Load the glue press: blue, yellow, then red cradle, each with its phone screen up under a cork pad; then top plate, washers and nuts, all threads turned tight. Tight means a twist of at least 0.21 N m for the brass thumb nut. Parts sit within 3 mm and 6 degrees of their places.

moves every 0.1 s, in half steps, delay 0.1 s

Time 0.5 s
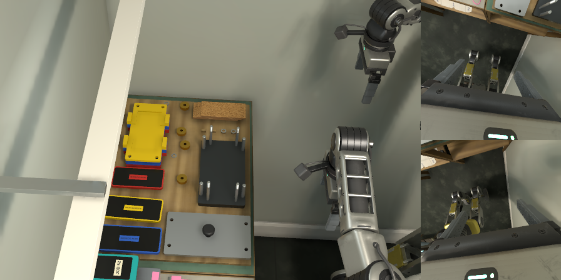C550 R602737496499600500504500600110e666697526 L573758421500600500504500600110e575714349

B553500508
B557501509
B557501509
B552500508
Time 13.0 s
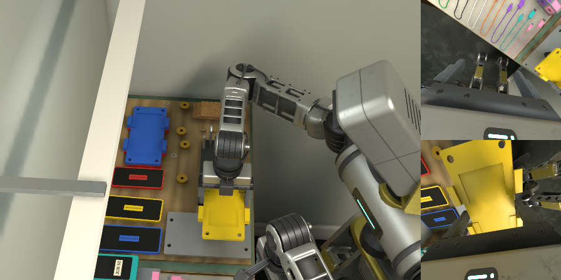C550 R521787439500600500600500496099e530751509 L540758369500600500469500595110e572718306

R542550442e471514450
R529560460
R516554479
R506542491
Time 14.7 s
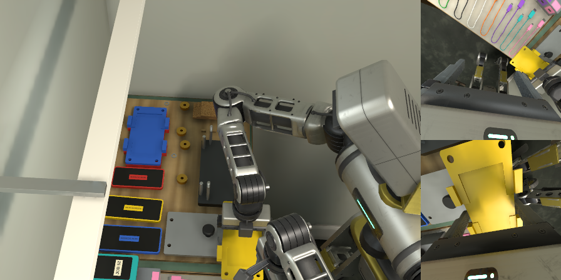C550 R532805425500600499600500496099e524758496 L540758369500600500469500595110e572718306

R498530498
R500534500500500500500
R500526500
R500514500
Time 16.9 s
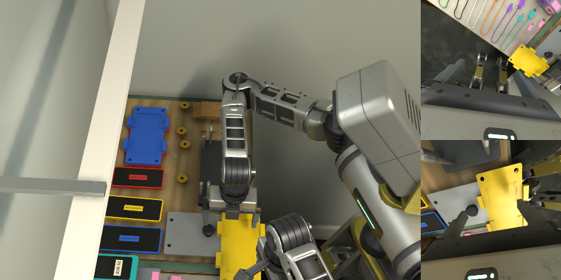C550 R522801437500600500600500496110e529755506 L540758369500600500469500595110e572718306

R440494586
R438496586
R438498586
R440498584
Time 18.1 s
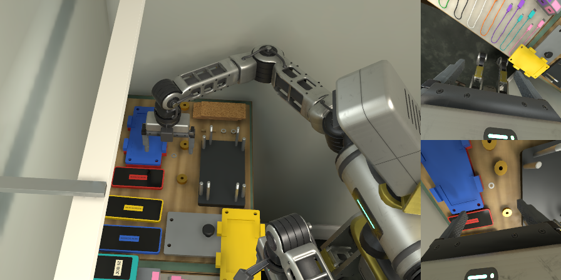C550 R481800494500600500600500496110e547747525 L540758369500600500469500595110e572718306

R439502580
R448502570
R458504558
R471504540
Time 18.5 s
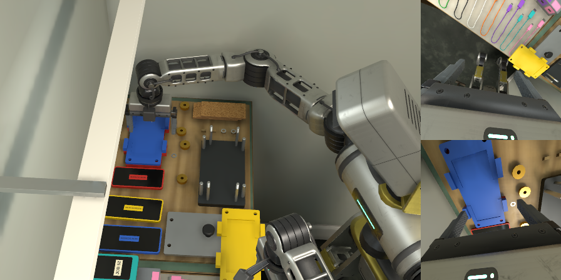C550 R469800511500600500600500496110e542747521 L540758369500600500469500595110e572718306

R482504522
R489502508
R496500501
hold
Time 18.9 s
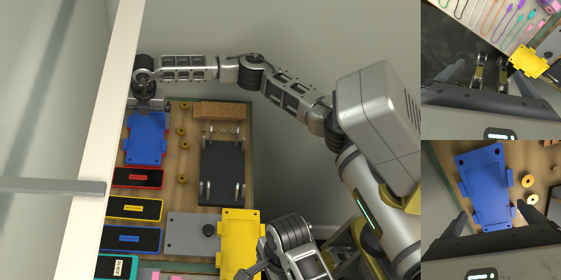C550 R466801516500600500600500496110e538748518 L540758369500600500469500595110e572718306

hold
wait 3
R500508500
R498518502
R498534502500498498500
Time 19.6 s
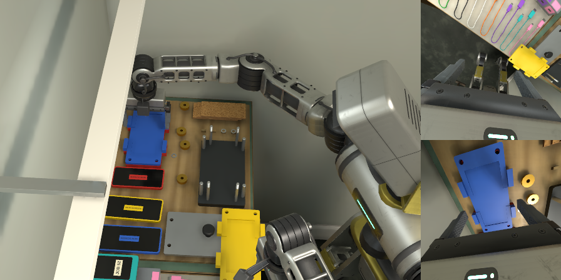C550 R466802516500600500600500496110e538748518 L540758369500600500469500595110e572718306

R498544502
R498540500500500500500
R500530500
R500520500
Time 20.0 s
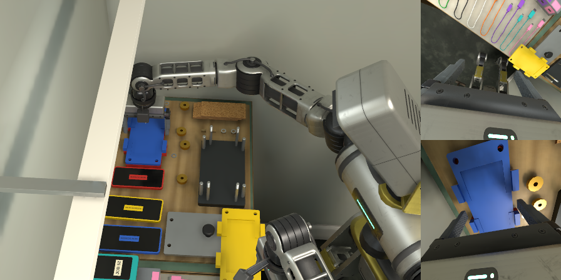C550 R465810516500600500600500496110e537750517 L540758369500600500469500595110e572718306

R500512500
R500506500
hold
hold
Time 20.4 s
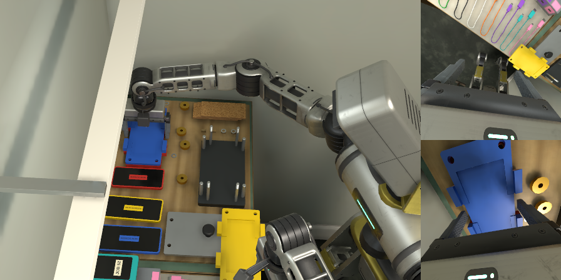C550 R465813516500600500600500496110e537751516 L540758369500600500469500595110e572718306

R500500500500500500460
R500500500500500500460
R500500500500500500460
R500500500500500500490
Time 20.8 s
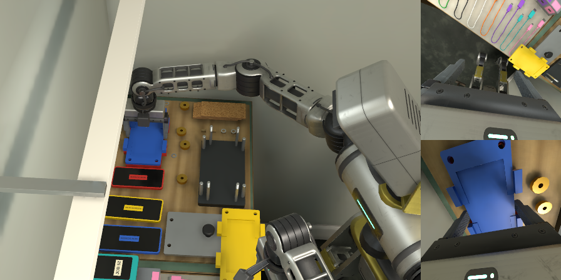C550 R465813516500600500600500496099e537751516 L540758369500600500469500595110e572718306

R500500500500500500490
R500500500500500500490
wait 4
R500492500
R500484500
R502476500
R506470497
R520456488
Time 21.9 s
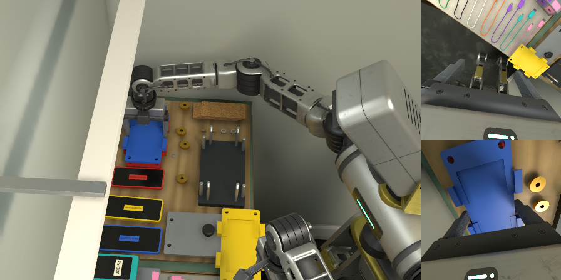C550 R466810516500600500600500496099e538750517 L540758369500600500469500595110e572718306

R537444477
R559442467
R576448458
R585458452
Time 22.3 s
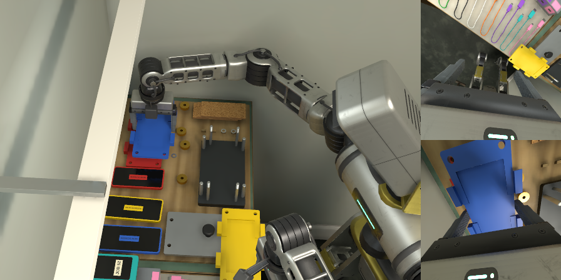C550 R474799512500600500600500496099e545746523 L540758369500600500469500595110e572718306

R588466449
R590472449
R592476449
R594478446
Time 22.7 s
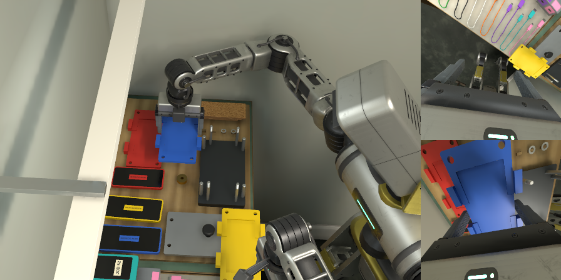C550 R493791501500600501600500496099e558742531 L540758369500600500469500595110e572718306

R592482447
R587492452
R575502456
R553514468
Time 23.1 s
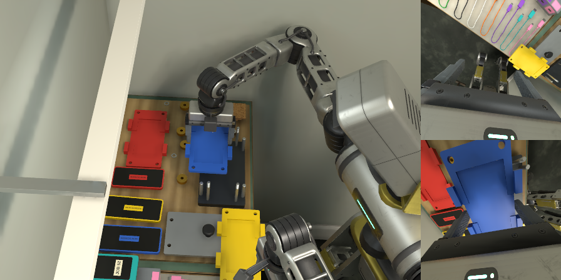C550 R513788490500600501600500496099e569738535 L540758369500600500469500595110e572718306

R531522482
R513520492
R502514498
R500508500
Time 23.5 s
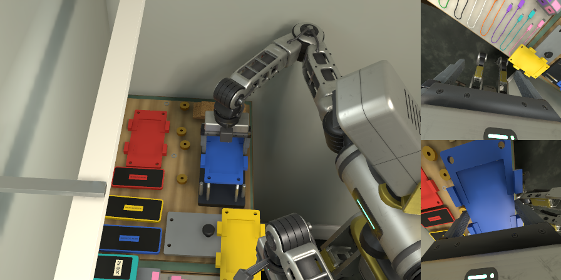C550 R521791485500600500600500496099e573736535 L540758369500600500469500595110e572718306

R500502500
hold
hold
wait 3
R500502500
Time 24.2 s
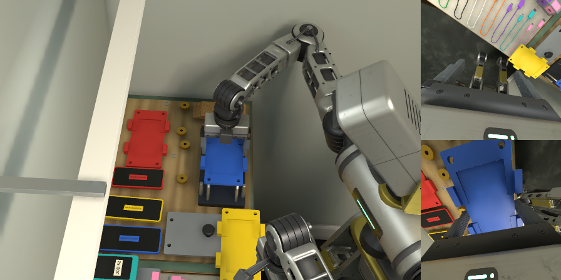C550 R521792485500600500600500496099e573736535 L540758369500600500469500595110e572718306

R500506500
R500508500
R500508500
R500510500
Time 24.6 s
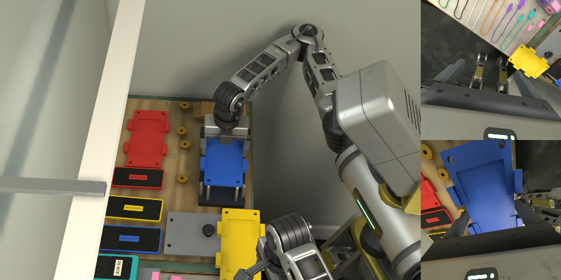C550 R521794485500600500600500496099e573736535 L540758369500600500469500595110e572718306

R500510500
R500510500
R500510500
R502510500
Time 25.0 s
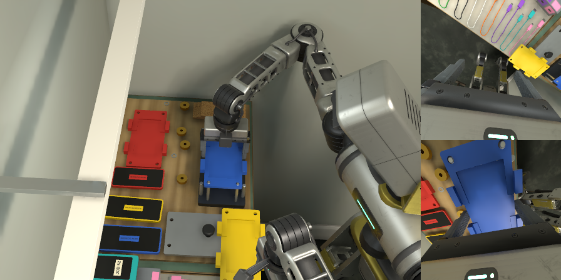C550 R521796485500600500600500496099e573736535 L540758369500600500469500595110e572718306

R502508500
R500508500
R498510500
R500510500
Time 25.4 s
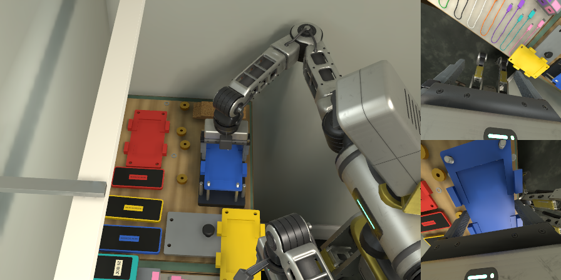C550 R521799485500600500600500496099e573736535 L540758369500600500469500595110e572718306

R500510500
R500510500
R500510500
R500508500
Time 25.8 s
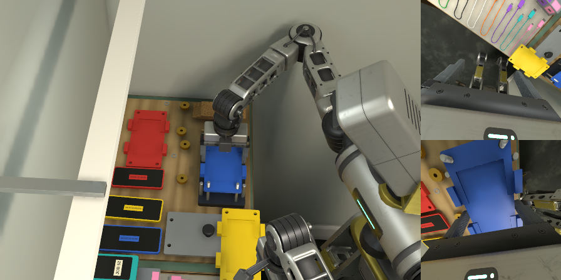C550 R521801485500600500600500496099e572736535 L540758369500600500469500595110e572718306

R500508500
R500510500
R500510500
R500510500
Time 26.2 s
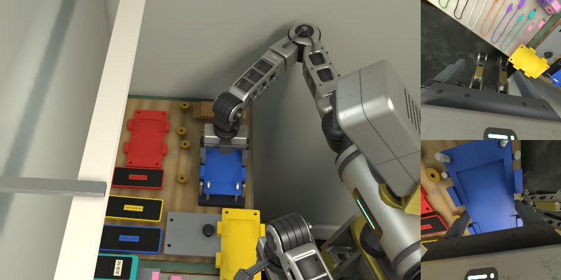C550 R521803485500600500600500496099e572737535 L540758369500600500469500595110e572718306

R500510500
R500510500
R500510500
R500508500
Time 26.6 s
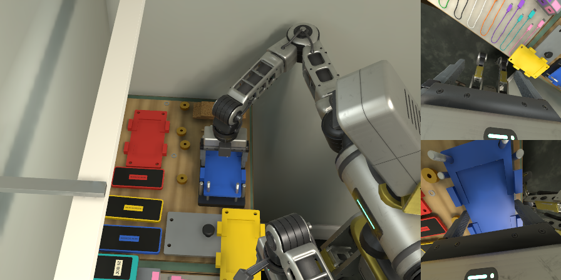C550 R521806485500600500600500496099e571737535 L540758369500600500469500595110e572718306

R500508500
R500510500
R500510500
R500510500
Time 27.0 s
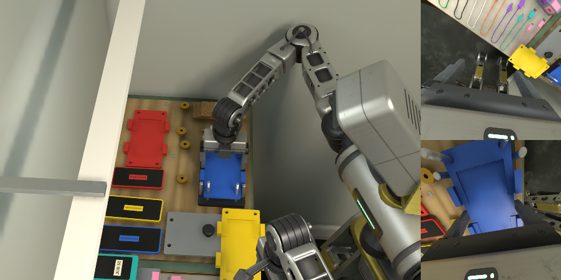C550 R521808485500600500600500496099e571737535 L540758369500600500469500595110e572718306

R500510500
R500510500
R500508500
R500508500
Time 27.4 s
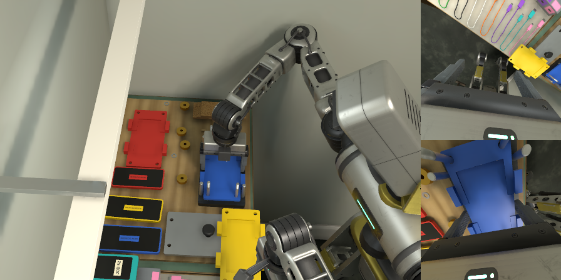C550 R521810485501600500600499496099e570737535 L540758369500600500469500595110e572718306

R500510500
R502510500
R502508500
R500506500
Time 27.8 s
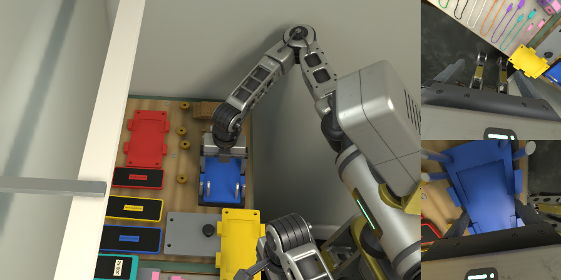C550 R521813485500600500600500496099e570737535 L540758369500600500469500595110e572718306

hold
R500502500500500500511
hold
hold
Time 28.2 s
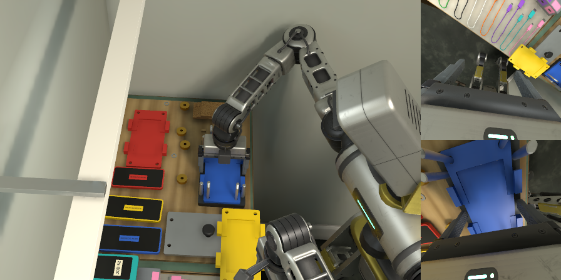C550 R521813485500600500600500496110e569738535 L540758369500600500469500595110e572718306

R500500500500500500500
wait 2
R500490500
R500480500
R500478500
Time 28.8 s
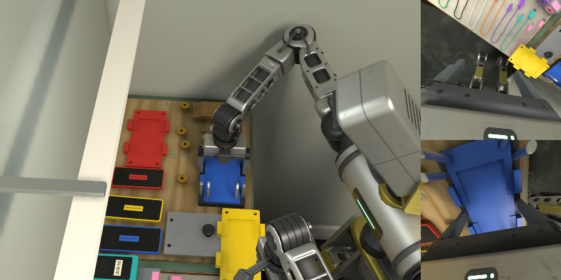C550 R521813485500600500600500496110e570737535 L540758369500600500469500595110e572718306

R500478500500498500474
R495476497500492500500
R490474490500486500500
R478472480500478500500
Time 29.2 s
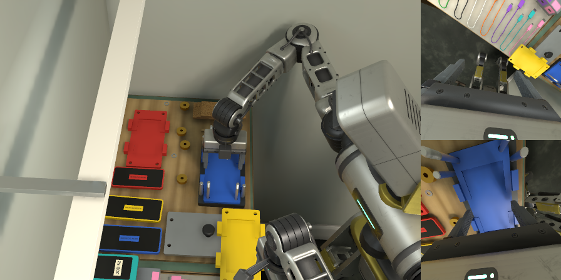C550 R521807485500600500600500499084e571737535 L540758369500600500469500595110e572718306

R466472468500472500500
R456476459500468500500
R451480456500464500500
R449486454500464500500
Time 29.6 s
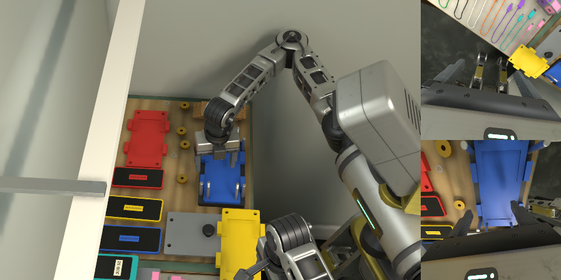C550 R514801478500600500598500519084e562741532 L540758369500600500469500595110e572718306

R449490452500464500500e433520465
R449492452500464500500e436516461
R449492452500464500500e440516458
R449496452500464500500e441514454
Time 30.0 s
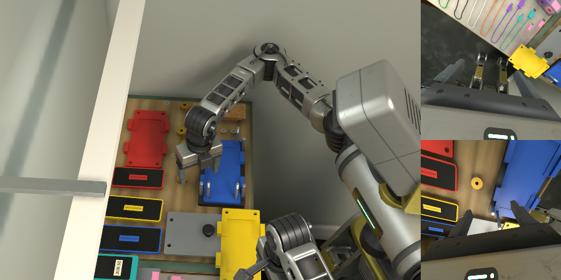C550 R502799468500600500589500546084e547746525 L540758369500600500469500595110e572718306

R449496452500464500500
R448498450500464502500
R449498452500464502500
R449498452500464500500
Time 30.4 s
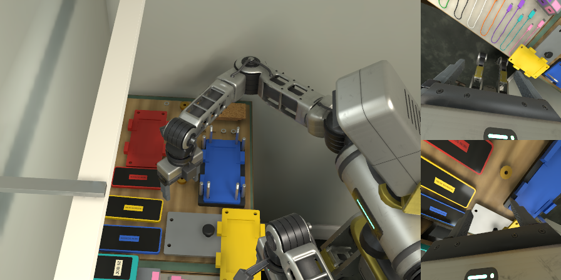C550 R491798457500600500573500569084e535749514 L540758369500600500469500595110e572718306

R449500452498466500500
R449502452500466500500
R449502452500464502500
R448504450500464502500
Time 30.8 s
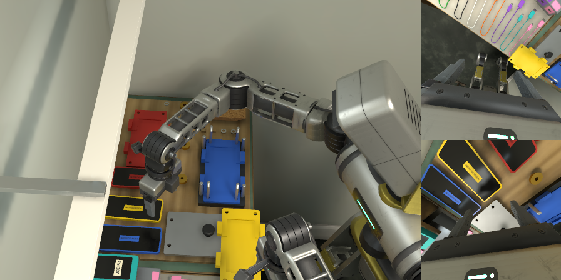C550 R479798446501600500551499586084e525750502 L540758369500600500469500595110e572718306

R449506452500464500500
R449508454500464500500
R451512456498464500500
R458516461498470502500
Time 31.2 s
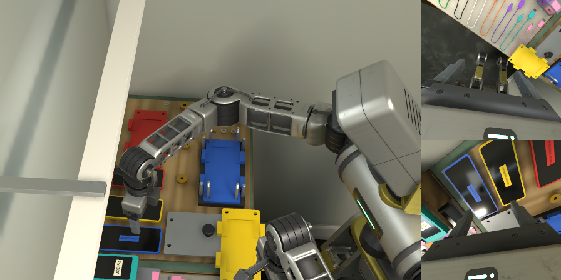C550 R468799436501600501526499597084e518750487 L540758369500600500469500595110e572718306

R468520471500476502500
R481520483500482502500
R491516494500490500500
R498508498500496500500
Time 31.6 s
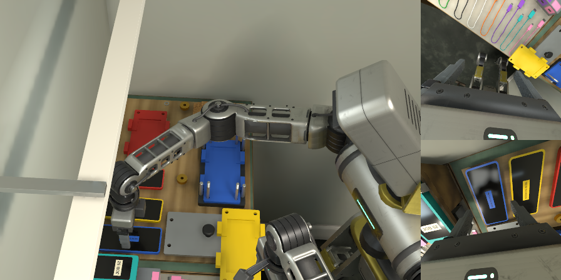C550 R461803429500600500506500600084e515751476 L540758369500600500469500595110e572718306

hold
hold
hold
hold
hold
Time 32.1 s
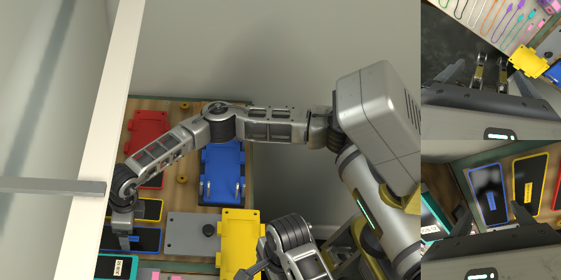C550 R460804429500600500505500600084e515751476 L540758369500600500469500595110e572718306

hold
R500508500
R500518502
R498530502
R498540502
R500536502
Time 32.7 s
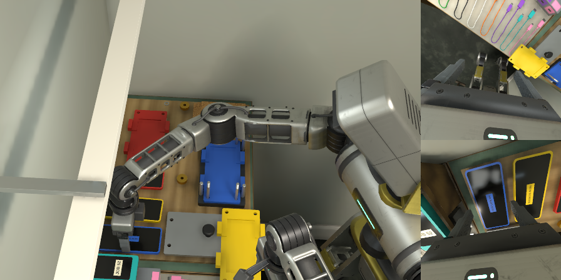C550 R460808429500600500505500600084e515753476 L540758369500600500469500595110e572718306

R500526502
R500518500
R500512500
R500506500
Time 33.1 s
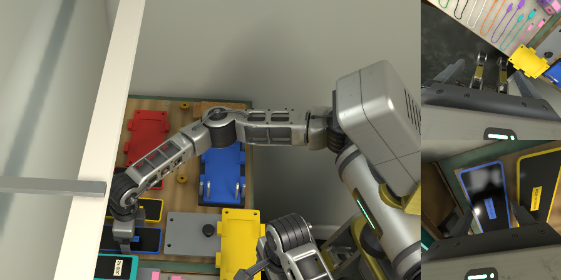C550 R460814429500600500505500600084e516756475 L540758369500600500469500595110e572718306

hold
hold
R500500500500500500460
R500500500500500500460
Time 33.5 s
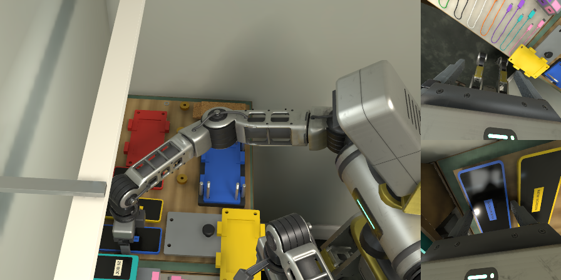C550 R460815429500600500505500600084e516756475 L540758369500600500469500595110e572718306

R500500500500500500460
R500500500500500500490
R500500500500500500490
R500500500500500500490
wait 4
R500492500
R500482500
R500476500500504500500
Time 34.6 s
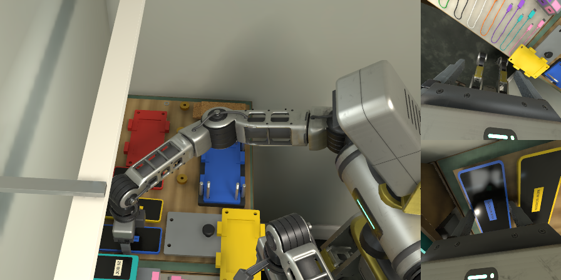C550 R460814429500600500505500600075e516756475 L540758369500600500469500595110e572718306

R500470500500508500500
R500454500500512500500
R502434502500520500500
R505414505500526500500
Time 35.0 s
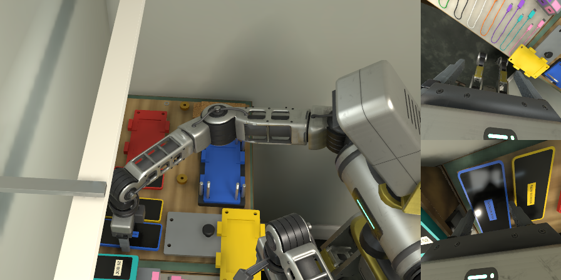C550 R460807430500600500510500599075e515753476 L540758369500600500469500595110e572718306

R512402510500530500500
R519400517500534500500
R527404526500534500500
R539414538500534500500e513462550 Le500500500
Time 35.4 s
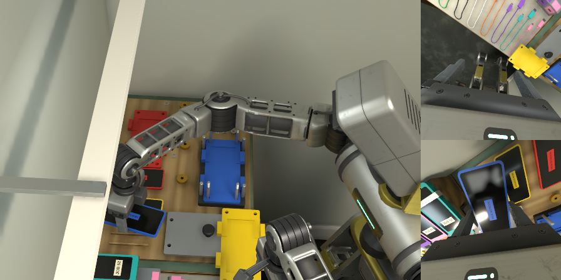C550 R463787432500600500533500594075e515744480 L540758369500600500469500595110e572718306

R554430549500534500500e525456569
R566454559500534500500e535464583 L500500500
R573474568500534498500e542484586
R578482571500534498500e550498586
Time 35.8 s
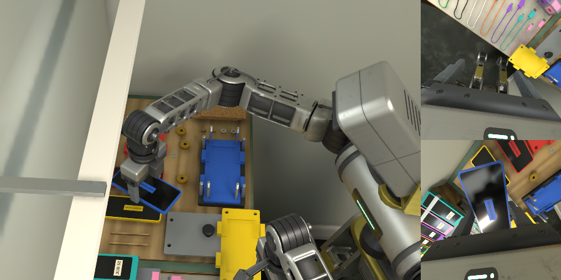C550 R474772442499600500556500583075e521736494 L540758369500600500469500595110e572719306

R578484571500534498500e555504581
R578484569500534498500e560500574
R578484569500534498500
R578484571500534498500
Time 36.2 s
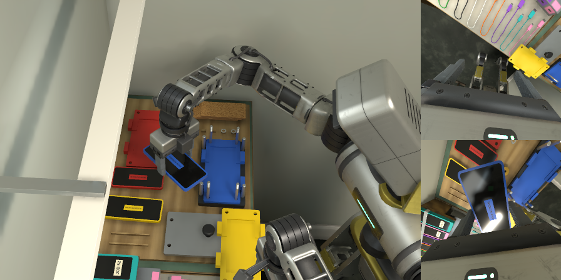C550 R491768458499600500576501565075e533736513 L540758369500600500469500595110e572718306

R576484570500532498500
R573492568500532500500
R570506562500532500500
R561534554502530498500
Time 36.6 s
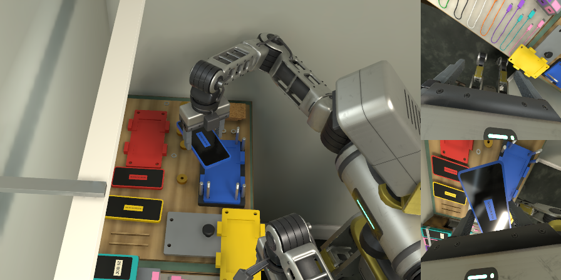C550 R508765473499600500590501544075e550737526 L540758369500600500469500595110e572719306

R549562544502530498500
R534584530500532500500
R522594520500534500500
R512592512500532500500
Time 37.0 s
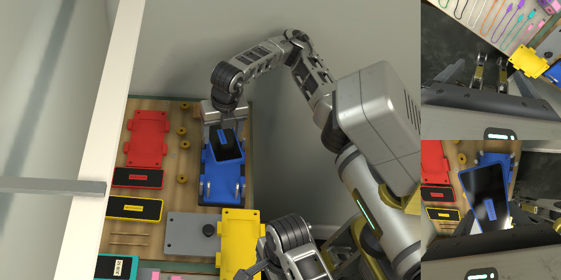C550 R519778483500600500598500521075e567740534 L540758369500600500469500595110e572719306

R507584507500526500500
R505564503500520500500
R502544502500514500500
R500530500500508500500
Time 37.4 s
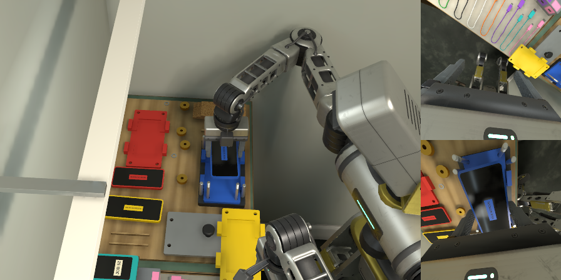C550 R521796485500600500600500500075e573740535 L540758369500600500469500595110e572719306

R500526500
R500536500
R500546500
R500540500
